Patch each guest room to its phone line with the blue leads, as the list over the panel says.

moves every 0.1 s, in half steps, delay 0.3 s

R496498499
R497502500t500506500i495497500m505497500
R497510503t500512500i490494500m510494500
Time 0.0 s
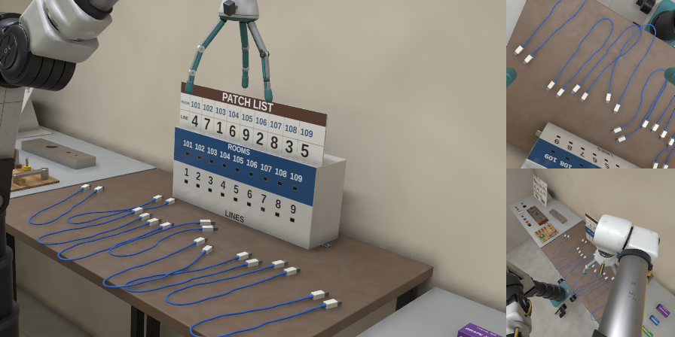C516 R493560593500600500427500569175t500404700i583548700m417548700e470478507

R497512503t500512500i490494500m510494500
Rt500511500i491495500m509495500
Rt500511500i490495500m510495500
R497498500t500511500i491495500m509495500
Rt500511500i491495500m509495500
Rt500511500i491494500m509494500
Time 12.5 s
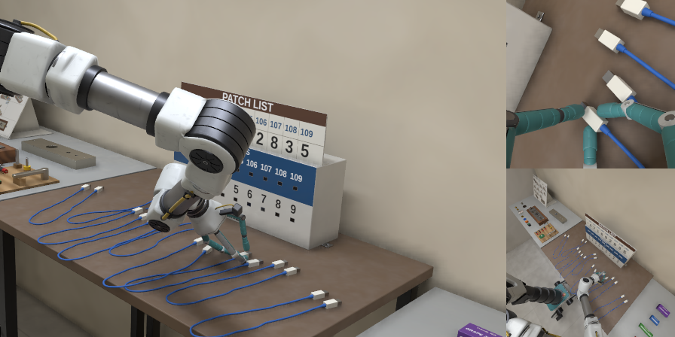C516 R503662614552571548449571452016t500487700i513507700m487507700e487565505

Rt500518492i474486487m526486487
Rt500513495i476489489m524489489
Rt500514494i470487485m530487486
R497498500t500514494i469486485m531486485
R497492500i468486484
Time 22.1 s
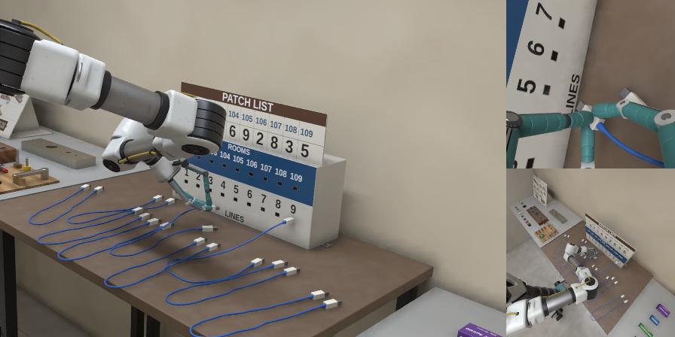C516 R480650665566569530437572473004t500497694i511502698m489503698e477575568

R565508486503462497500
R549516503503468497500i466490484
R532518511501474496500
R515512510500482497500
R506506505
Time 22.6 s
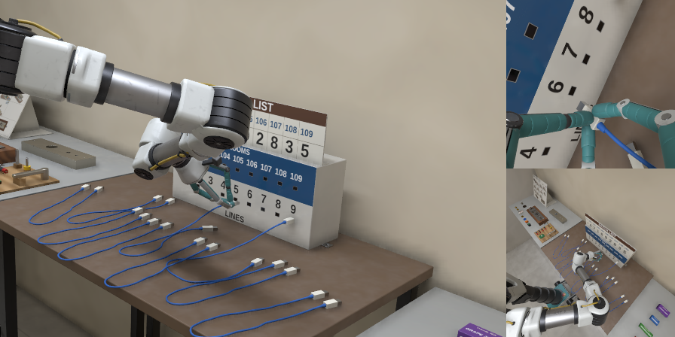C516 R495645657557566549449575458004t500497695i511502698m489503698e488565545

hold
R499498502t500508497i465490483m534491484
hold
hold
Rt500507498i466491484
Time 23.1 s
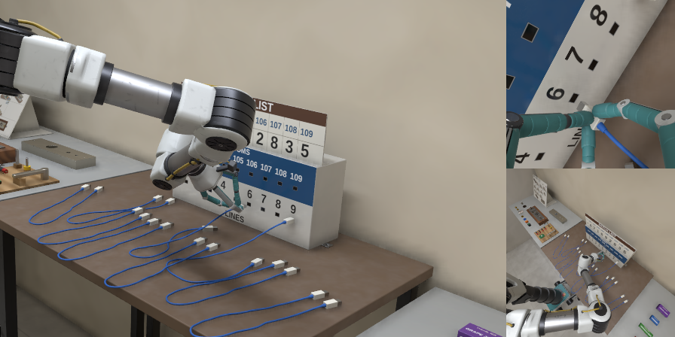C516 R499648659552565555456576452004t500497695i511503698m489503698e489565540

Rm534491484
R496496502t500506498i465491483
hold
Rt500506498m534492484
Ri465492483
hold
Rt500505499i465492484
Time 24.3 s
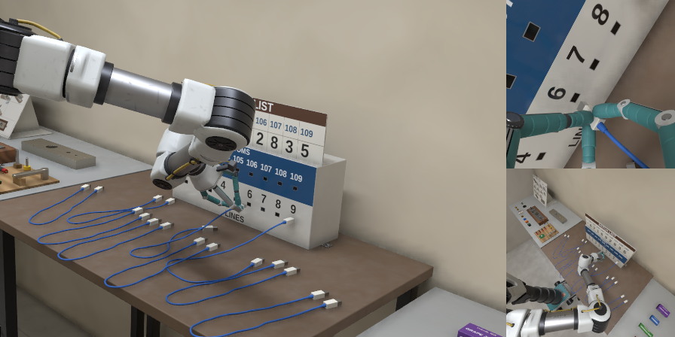C516 R499648660552565556456576452004t500497695i511503698m489504698e489565541

R510496513504504498500t500504499
R511496514
R511494514
R511494514
R513494516i464493483m535492484
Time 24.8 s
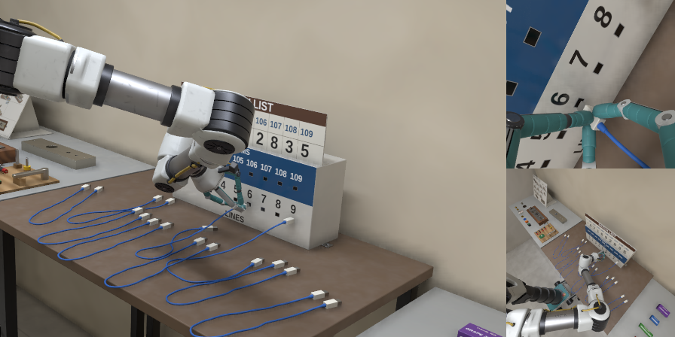C516 R501648662554563557455578456005t500497696i511503698m489504698e488567541

R519494518501500498500t500503499m535492484
R519494521
R517494517t500501500
R517494517
R516494515t500499501
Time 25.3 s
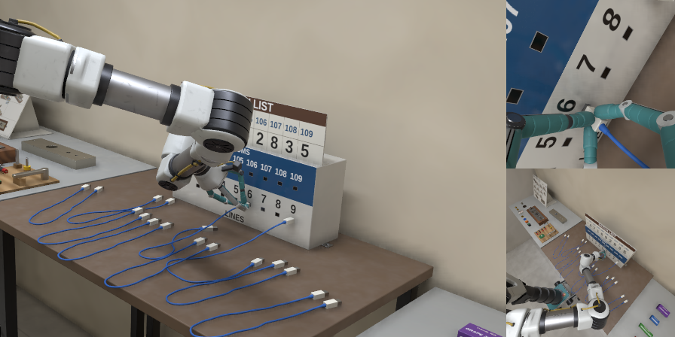C516 R503647664554563556455578456004t500499695i511506698m489506698e488566543

R508496509t500510495i471482486m529481486
R494502498m529482486
R489500491500500500500t500509495i470483486
Ri469485486
Rt500511495i470488486m529487486
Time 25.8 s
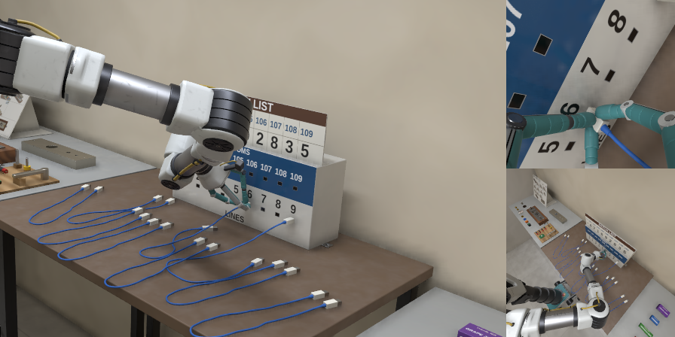C516 R504647665553563557455578456004t500501694i511505698m489507698e488566544

Ri470490486m529489487
hold
R494498498
R493496497t500509496i477492490m523492490
R486486489t500503499i492497497m508497497
R475472480t500499500i501500500m499500500
R453458469497498500500t500498500i501501500m499501500e510472478
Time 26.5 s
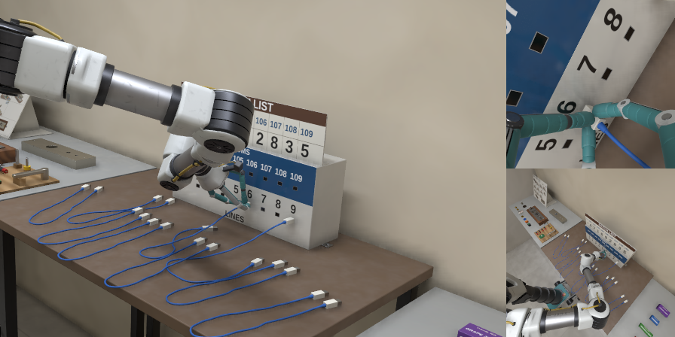C516 R503648664553563557455578456004t500498694i511503698m489504698e488567543

R429456463497494500500t500496501i501502500m498502500
R402480469495492503500t500490503i506505501m494505501
R382506477495490503500t500486504i506506501m494505501
R367526482493490505500t500487504i505506501m495505501
R360534485493490502500t500492502
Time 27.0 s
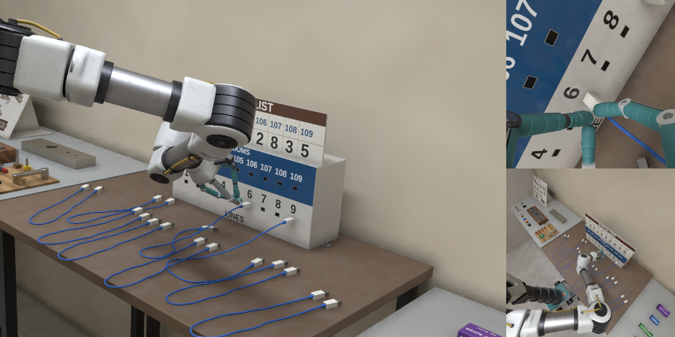C516 R496642660552564557456577454008t500496695i513503698m487505698e489564540

R358538488493490502500t500496501i501502500
R362540486493490502500t500497500i501501500e478540549
R379542487495492503500
R401542489495492503500t500499500
R429540492495492503500
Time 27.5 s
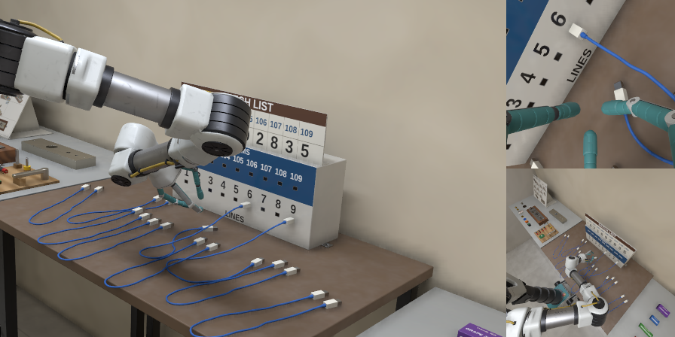C516 R469648656547567557457574448029t500480699i518510699m481510699e487569545

R453532495
R474518497497496503500
R487508500499498502500
hold
hold
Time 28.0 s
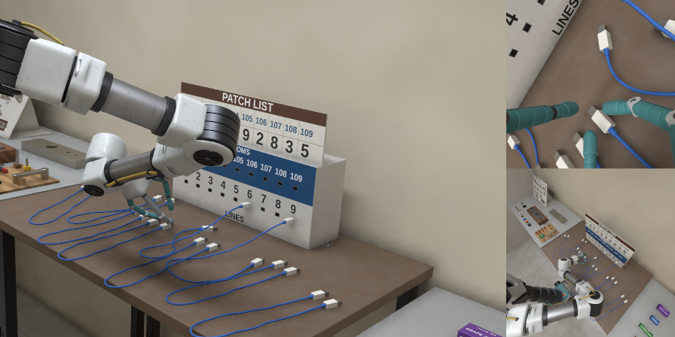C516 R452656654542570558459571443031t500478699i519510699m481510699e483576553

R497498500
hold
hold
hold
R498500499
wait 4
R497504503500506500500
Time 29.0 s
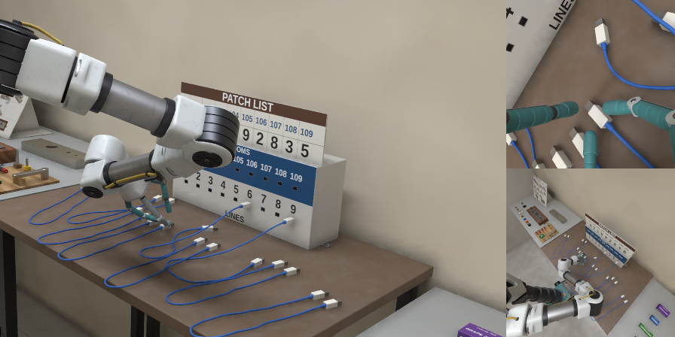C516 R451657654541571558459571443031t500478699i519510699m481510699e482577553

R498510509500510500500
R498516509500512500500
R499518507
R497516503
R497512500
R497506500
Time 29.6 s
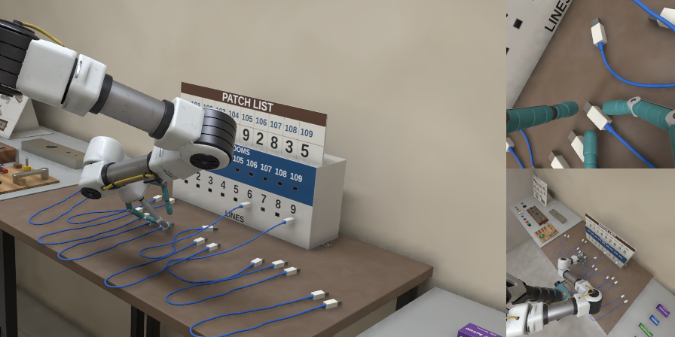C516 R452659655544571555456571445031t500478699i519510699m481510699e481578555

hold
hold
R497500500t500502500i498500500m502499500
R497502500498502499500t500507500i493497500m507497500
Rt500511500i490495500m510495500
Rt500502499i497499499m503499499
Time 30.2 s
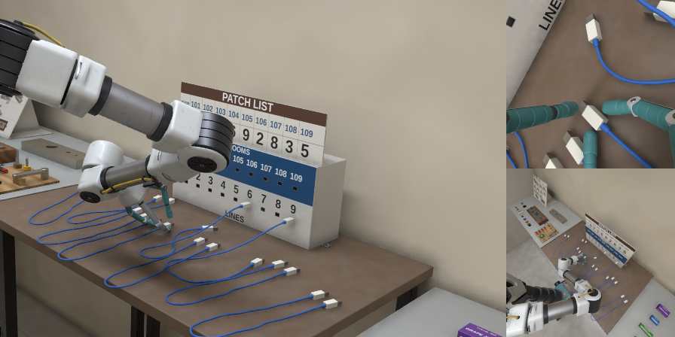C516 R452662655544571555455571445030t500478699i519510699m481510699e480580556

R500498500500500500500t500508497i488493495m512493495
Rt500515493i477488489m523488489
R498498499t500522492i470484486m530484486
R497498500t500515494m530487486
Rt500512496i470487486
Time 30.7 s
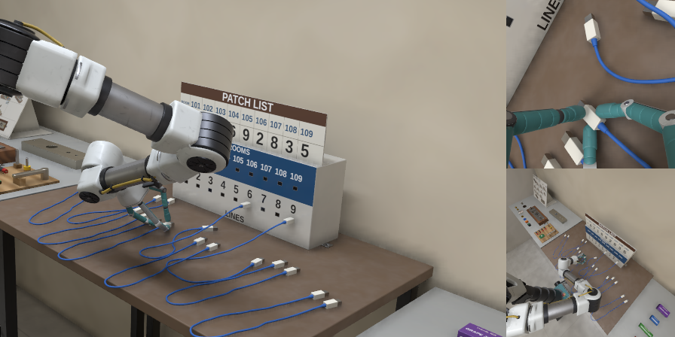C516 R452662655545571554455570445011t500490697i512504698m488504698e479581556

Rt500511496
R497492500i470488486m530488486
R497480500
R502460501501502498500t500510496i469488486
R512440502
